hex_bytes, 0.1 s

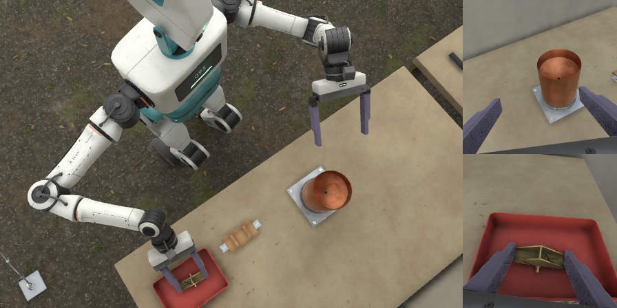R -119 1052 -147, 36 66 -66, -88 0 -47, 80. L 315 852 265, 20 62 -76, -97 0 -25, 128. Base. Camera 1927, 0 97 24, 100 0 0

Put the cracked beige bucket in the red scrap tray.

8008008008008008003E3800800800800800800000800800800
